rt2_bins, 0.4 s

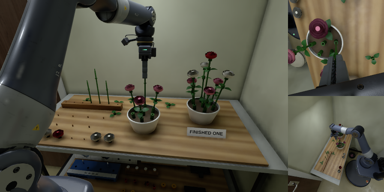R 526 -253 232, -17 4 -98, 99 0 -17, 5. Base. Camera -108 -255 477, 88 1 -48, -1 -100 -4

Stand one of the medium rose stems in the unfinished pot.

0 126 128 119 130 127 128 254 128 128 128
